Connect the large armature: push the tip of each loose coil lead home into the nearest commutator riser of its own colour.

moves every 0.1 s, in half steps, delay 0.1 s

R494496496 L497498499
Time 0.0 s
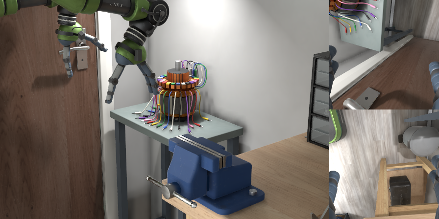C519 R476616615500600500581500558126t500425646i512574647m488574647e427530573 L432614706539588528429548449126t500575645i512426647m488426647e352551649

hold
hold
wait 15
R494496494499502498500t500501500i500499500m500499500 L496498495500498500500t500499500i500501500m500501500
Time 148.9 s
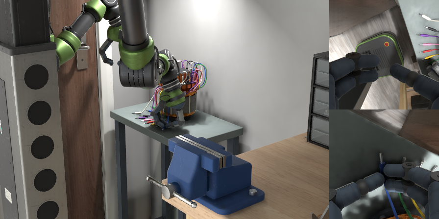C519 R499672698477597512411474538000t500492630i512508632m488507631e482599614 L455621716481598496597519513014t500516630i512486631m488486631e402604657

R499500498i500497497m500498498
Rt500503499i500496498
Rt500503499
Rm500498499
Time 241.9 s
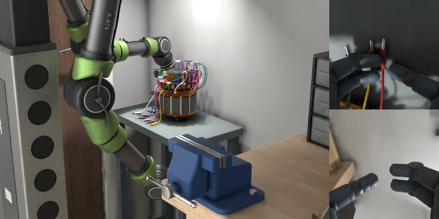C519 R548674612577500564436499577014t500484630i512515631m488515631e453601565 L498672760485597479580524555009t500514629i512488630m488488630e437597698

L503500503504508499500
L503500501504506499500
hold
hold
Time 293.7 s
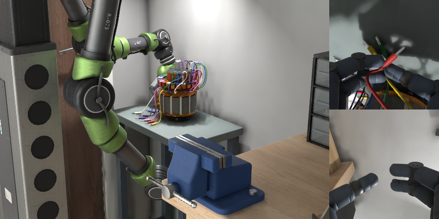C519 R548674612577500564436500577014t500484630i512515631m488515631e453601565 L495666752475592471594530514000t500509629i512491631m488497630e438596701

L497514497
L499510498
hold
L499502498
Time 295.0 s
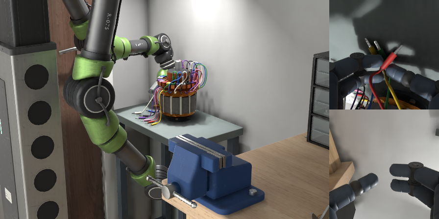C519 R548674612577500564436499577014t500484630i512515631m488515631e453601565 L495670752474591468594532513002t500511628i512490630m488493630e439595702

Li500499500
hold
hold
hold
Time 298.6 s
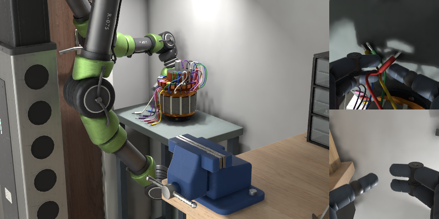C519 R548674612577500564436500577014t500484630i512515631m488515631e453601565 L497669754471592473595531503010t500514630i512487630m488487630e442593705

Lt500498499
Lt500500501
hold
hold
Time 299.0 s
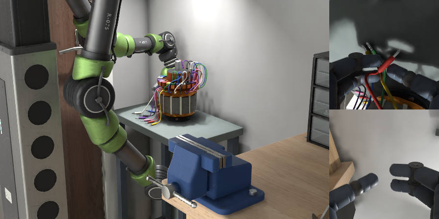C519 R548674612577500564436500577014t500484630i512515631m488515631e453601565 L497669754471592473595531503007t500512629i512489630m488488630e442593705

hold
L497498497t500495499i500504500m500504500
Li500505500m500505500
Lt500495500i500505500
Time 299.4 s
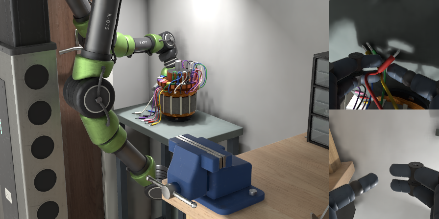C519 R548674612577500564436499577014t500484630i512515631m488515631e453601565 L497669754471592473595531503006t500512630i512489630m488489630e442593705

L499498498t500501500i500499500m500505500
Lt500501500m500505500
Lm500505500
Lm500505500
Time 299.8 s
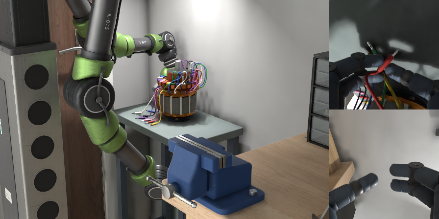C519 R548674612577500564436499577014t500484630i512515631m488515631e453601565 L497668754471592473595531503001t500510630i512490631m488494631e442593704

Lt500498499i500502499m500501499
Lt500495498i500504499m500502498
Lt500493496i500505498m500503497
hold
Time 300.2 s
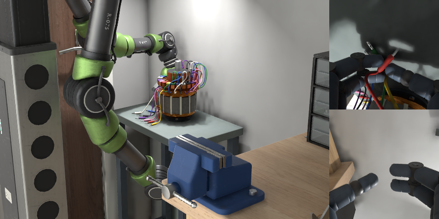C519 R548674612577500564436499577014t500484630i512515631m488515631e453601565 L497668754471592473595531503000t500510630i512491630m488496631e442593704

Li500504498m500504498
hold
hold
hold
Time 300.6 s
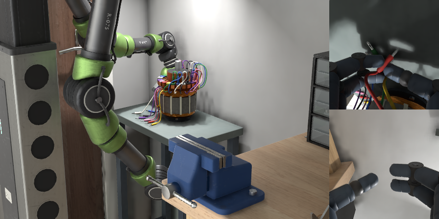C519 R548674612577500564436500577014t500484630i512515631m488515631e453601565 L497668754471592473595531503000t500508629i512492630m488497630e442593704

hold
hold
L498496501
L496494501
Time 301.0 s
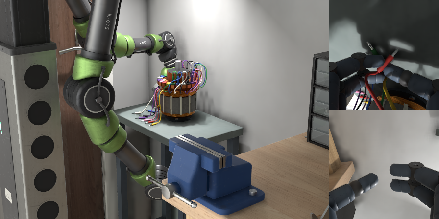C519 R548674612577500564436500577014t500484630i512515631m488515631e453601565 L497668754471592473595531503000t500508629i512492630m488497630e442593704

L493492505
L490492508
L488490508
L488488508
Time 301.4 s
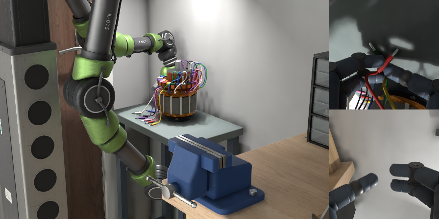C519 R548674612577500564436499577014t500484630i512515631m488515631e453601565 L496668755471592473595531503000t500508629i512492630m488497630e441593705

L489486506
L493486505
Li500504498
L498492501
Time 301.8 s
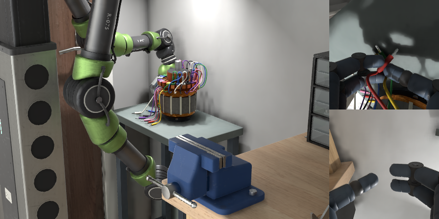C519 R548674612577500564436500577014t500484630i512515631m488515631e453601565 L495666756471592473595531503000t500508629i512492630m488497630e441593705

hold
hold
hold
hold
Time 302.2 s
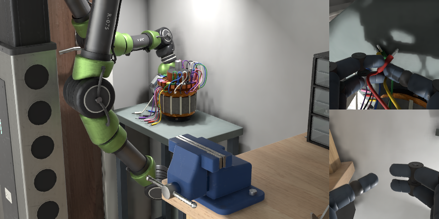C519 R548674612577500564436500577014t500484630i512515631m488515631e453601565 L495665756471592473595531503000t500508629i512492630m488497630e441593705

L499500498
hold
hold
hold
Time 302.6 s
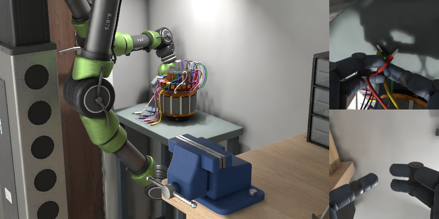C519 R548674612577500564436500577014t500484630i512515631m488515631e453601565 L495665756471592473595531503000t500508629i512492630m488497630e441593705

hold
L499504498
L501512497
L501516497
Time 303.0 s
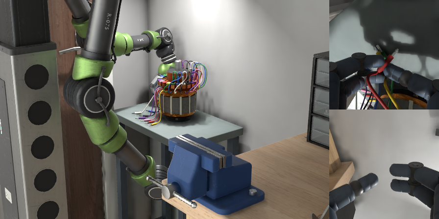C519 R548674612577500564436500577014t500484630i512515631m488515631e453601565 L495665756471592473595531503000t500508629i512492630m488497630e441593705

L501514497
L499510498
L499506498
hold
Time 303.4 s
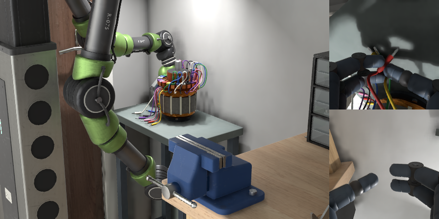C519 R548674612577500564436500577014t500484630i512515631m488515631e453601565 L495668756471592473595531503000t500508629i512492630m488497630e441593705

hold
hold
hold
Lm500502498
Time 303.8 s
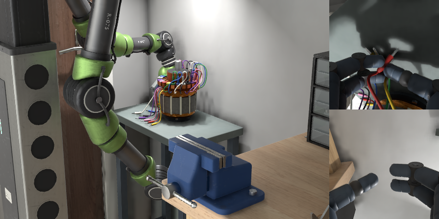C519 R548674612577500564436499577014t500484630i512515631m488515631e453601565 L495668756471592473595531503000t500508629i512492630m488497630e441592705

Lt500499499i500501499m500498499
Lt500502500i500499500m500494500
Lt500503501i500498500m500493501
Lt500503501m500493501
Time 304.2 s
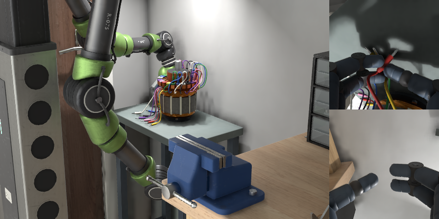C519 R548674612577500564436500577014t500484630i512515631m488515631e453601565 L495668756471592473595531503000t500509629i512491630m488495630e441592705

Lt500503501i500499500m500495501
Lt500501500
hold
Lm500501500
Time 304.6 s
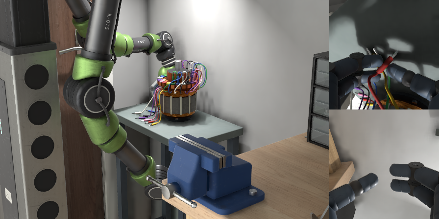C519 R548674612577500564436500577014t500484630i512515631m488515631e453601565 L495668756471592473595531503006t500512630i512490630m488488631e441592705

hold
hold
hold
hold
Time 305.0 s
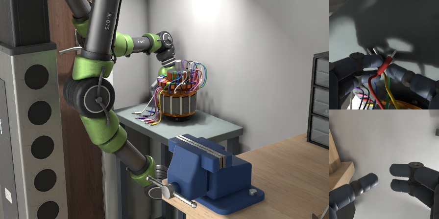C519 R548674612577500564436500577014t500484630i512515631m488515631e453601565 L495668756471592473595531503005t500512629i512490630m488489631e441592705

hold
hold
hold
hold
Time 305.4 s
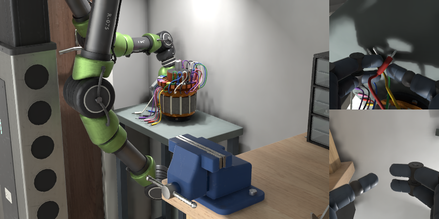C519 R548674612577500564436500577014t500484630i512515631m488515631e453601565 L495668756471592473595531503005t500512629i512490630m488489631e441592705

L499496496
L498494494
hold
hold
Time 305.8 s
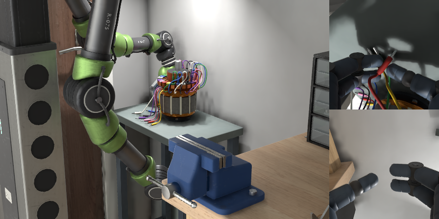C519 R548674612577500564436500577014t500484630i512515631m488515631e453601565 L495668756471592473595531503005t500512629i512490630m488489631e441593705

hold
hold
hold
Lt500495500i500505500m500505500
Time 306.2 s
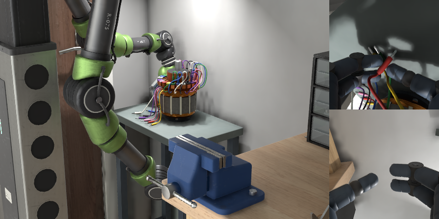C519 R548674612577500564436500577014t500484630i512515631m488515631e453601565 L495668755471592473595531503005t500512629i512490630m488489631e441593705

hold
Lt500495500i500505500m500505500
Lt500499499i500500499m500500499
Lt500498497i500502497m500500498
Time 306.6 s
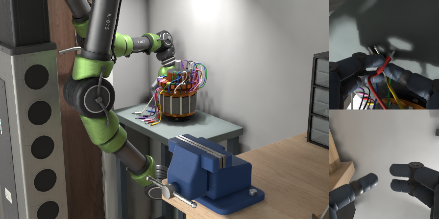C519 R548674612577500564436500577014t500484630i512515631m488515631e453601565 L495668755471592473595531503000t500508630i512492631m488494631e441593705

Lt500494496i500506497m500504498
hold
hold
Lt500496499i500505498m500501500
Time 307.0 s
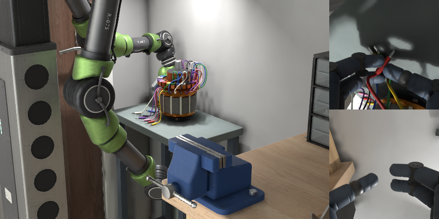C519 R548674612577500564436500577014t500484630i512515631m488515631e453601565 L495668755471592473595531503000t500507629i512492631m488496629e441593705

hold
hold
Lm500501499
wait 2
L497496499
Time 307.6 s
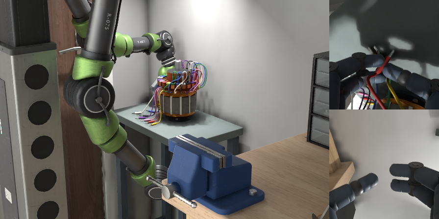C519 R548674612577500564436500577014t500484630i512515631m488515631e453601565 L495668755471592473595531503000t500507629i512492632m488496630e441593705

L496492501
L494488502
L495486504
L494484502
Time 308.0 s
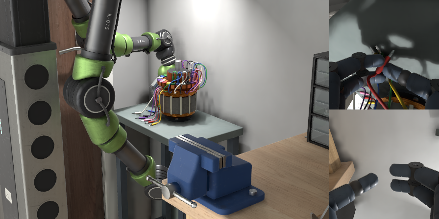C519 R548674612577500564436499577014t500484630i512515631m488515631e453601565 L495667756471592473595531503000t500507629i512492632m488496630e441593705

L496484501
L498488501
hold
hold
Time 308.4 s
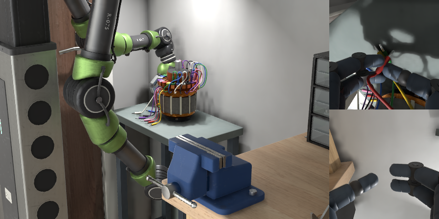C519 R548674612577500564436500577014t500484630i512515631m488515631e453601565 L494665756471592473595531503000t500507629i512492632m488496630e440593705

hold
L502504499
L506512498
L508516499
L506516500
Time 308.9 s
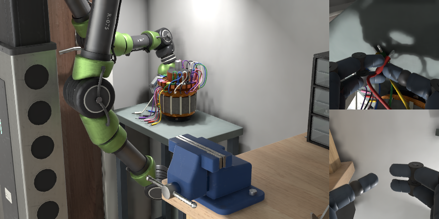C519 R548673612577500564436500577014t500484630i512515631m488515631e453601565 L494665756471592473595531503000t500507629i512492632m488496630e441593705

L504512499
L501508496
L497504492
L495502493
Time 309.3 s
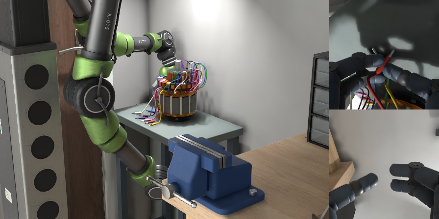C519 R548674612577500564436500577014t500484630i512515631m488515631e453601565 L496668756471592473595531503000t500507629i512492632m488496630e442592706

L495502491
L495504491
L495504491
L495504491
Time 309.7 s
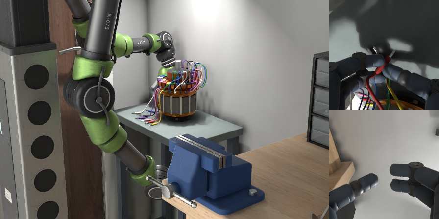C519 R548674612577500564436499577014t500484630i512515631m488515631e453601565 L495669755471592473595531503000t500507629i512492631m488495630e441593705

Lt500496498i500506498m500502499
Lt500495497m500503498
Li500506497
hold
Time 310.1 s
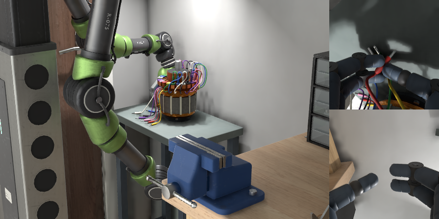C519 R548674612577500564436499577014t500484630i512515631m488515631e453601565 L495669755471592473595531503000t500506629i512492631m488495630e440593704

hold
L499502496
L498502494
L495504493
L495504493
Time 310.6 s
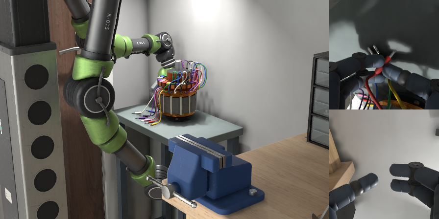C519 R548674612577500564436500577014t500484630i512515631m488515631e453601565 L495669754471592473595531503000t500506629i512492631m488495630e440593704

L495504493
L495504493
hold
hold
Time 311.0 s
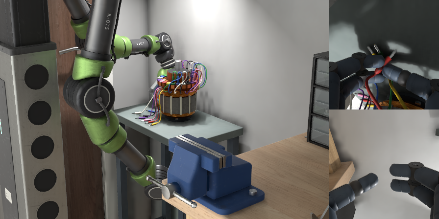C519 R548673612577500564436499577014t500484630i512515631m488515631e453601565 L494670754471592473595531503000t500506629i512492630m488495630e440594703

hold
L496494501
L495486504
L496476506
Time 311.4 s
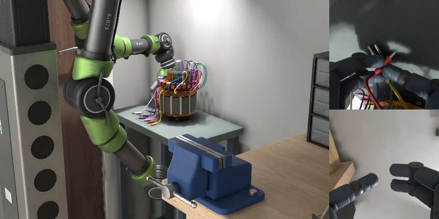C519 R548674612577500564436499577014t500484630i512515631m488515631e453601565 L494669754471592473595531503000t500506629i512492630m488495630e440594703

L496464506499498498500t500496498i500506498
L501442502502486495500t500497498i500505498m500502499
L506422498503470490500
L512410492505458490500
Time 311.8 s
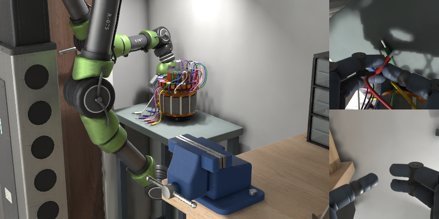C519 R548674612577500564436500577014t500484630i512515631m488515631e453601565 L494662755474592472595530507000t500506629i512492631m488496630e438595702

L516408490504454488500t500496498i500506498
L515414488502454489500i500506497
L514422486502454487500t500495497m500503499
L512434487501454485500
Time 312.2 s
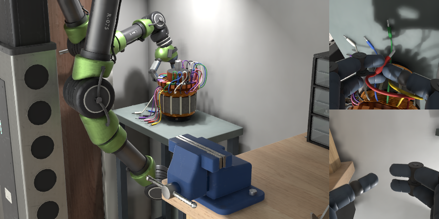C519 R548673612577500564436499577014t500484630i512515631m488515631e453601565 L497647753488594469592522533000t500507629i512492631m488496630e434598697

L512442485500456481500t500496497m500502499
L510450486495456480500t500497498m500501499
L508458487493458479500i500505498
L508466487489458481500
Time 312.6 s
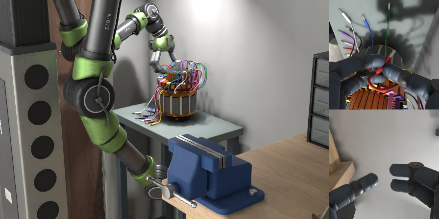C519 R548674612577500564436500577014t500484630i512515631m488515631e453601565 L499638751505595468583514554000t500507629i512492631m488496630e430600693

L507472485485458482500
L507476485483458483500
L508480487481458483500
L508482487479460484500
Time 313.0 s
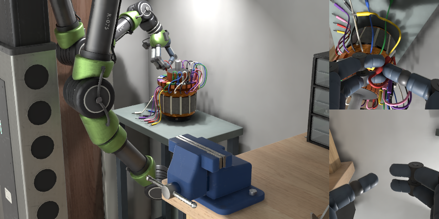C519 R548674612577500564436500577014t500484630i512515631m488515631e453601565 L501632748526590464566511575000t500507629i512492631m488496630e426602689

L508486487476462485500
L508486487474462486500
L506490487474464488500
L503492490482474491500
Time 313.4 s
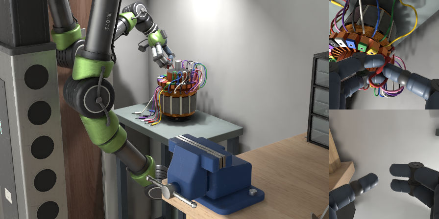C519 R548674612577500564436500577014t500484630i512515631m488515631e453601565 L503630746543581460548518586000t500507629i512492631m488496630e423603686

hold
L499498498
hold
hold
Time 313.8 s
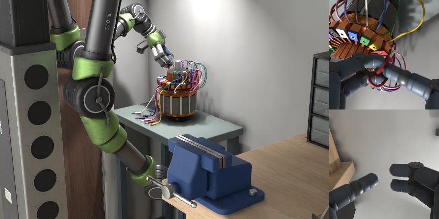C519 R548674612577500564436499577014t500484630i512515631m488515631e453601565 L504629745548577459541522589000t500507629i512492631m488496630e422603684

hold
hold
hold
L499498498
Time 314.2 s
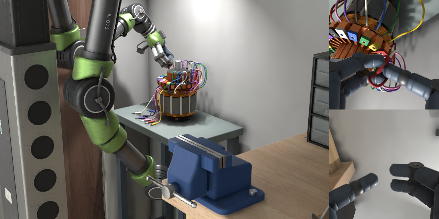C519 R548674612577500564436499577014t500484630i512515631m488515631e453601565 L504629745548577459541522589000t500507629i512492631m488496630e422603684

hold
hold
hold
hold
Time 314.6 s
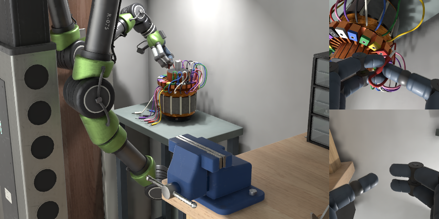C519 R548674612577500564436499577014t500484630i512515631m488515631e453601565 L504629745548577459541522589000t500507629i512492631m488496630e422603684

hold
hold
hold
hold
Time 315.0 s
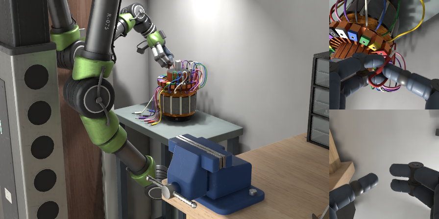C519 R548674612577500564436499577014t500484630i512515631m488515631e453601565 L504629745548577459541522589000t500507629i512492631m488496630e422603684

hold
hold
hold
L501494497492494501500
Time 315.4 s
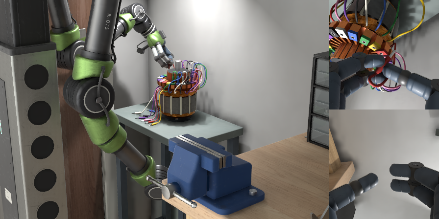C519 R548674612577500564436499577014t500484630i512515631m488515631e453601565 L504629745548577459541522589000t500507629i512492631m488496630e422603684

L503490497484488502500
L506488494475484502500
L509488490473482503500
L511492488472482504500
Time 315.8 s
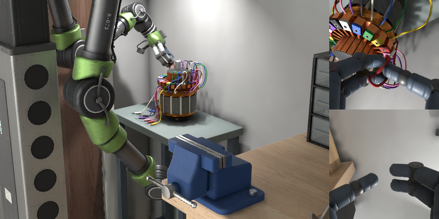C519 R548674612577500564436499577014t500484630i512515631m488515631e453601565 L505628745550574455535531589000t500507629i512492631m488496630e423603685

L512496485472480504500
L510498486472482504500
L511500488473482503500
L509502488478486504500
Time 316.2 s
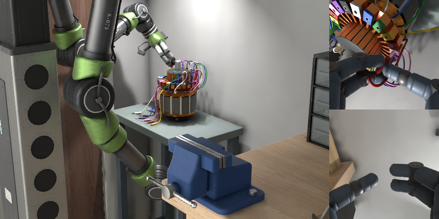C519 R548674612577500564436499577014t500484630i512515631m488515631e453601565 L507627742554567449524546585000t500507629i512492631m488496630e424603687

L507504491482488502500
L506504492488492502500
L504504494492494501500t500495498i500506497
Lt500495497m500502500
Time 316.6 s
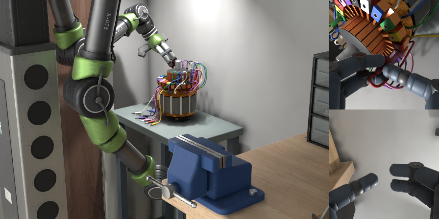C519 R548673612577500564436500577014t500484630i512515631m488515631e453601565 L508628741557562446517556581000t500507629i512492632m488496629e425602688

hold
hold
L499502498
L494500500500498500500
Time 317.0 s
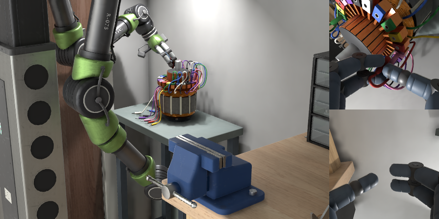C519 R548673612577500564436500577014t500484630i512515631m488515631e453602565 L508628741558561446516557581000t500507629i512492632m488497628e425602688

L492500501499490496500
L494500500498480494500
L496502499497472491500
L497502499497470491500t500496498i500505497m500501499
